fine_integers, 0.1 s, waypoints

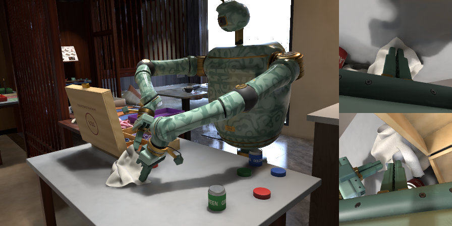R 636 -62 92, 59 28 -76, -15 -88 -44, 2. L 679 46 17, 18 -43 -88, 93 36 2, 3. Base. Camera 1170 835 437, -61 -77 -21, -78 63 -5
63595,-6196,9191,-26011,3998,-8026,164,67862,4632,1668,15378,22253,-3642,316,0,0,0

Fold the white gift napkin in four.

63589,-6222,9242,-26045,4021,-8015,0,67759,4819,2000,15355,22284,-3629,3217,-24,-14,0
